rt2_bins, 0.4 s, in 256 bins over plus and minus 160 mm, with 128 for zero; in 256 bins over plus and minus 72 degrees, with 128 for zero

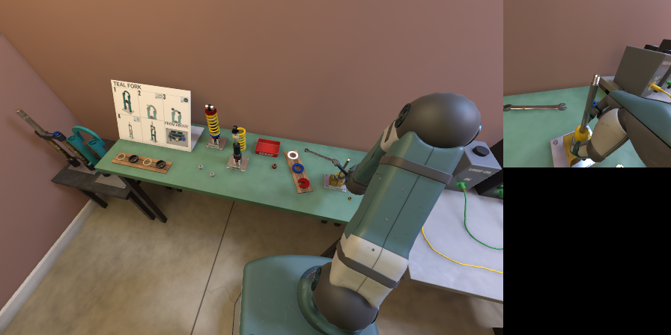R 535 -193 72, 42 25 -87, 52 -85 0, 26, tips 16 18 124, 15 73 125, 7 44 67. Base. Camera 14 176 798, 60 3 -80, 4 -100 0

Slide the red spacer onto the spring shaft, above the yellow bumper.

0 124 126 135 128 128 127 190 127 128 128 128 128 128 128 128 129 128 128 128
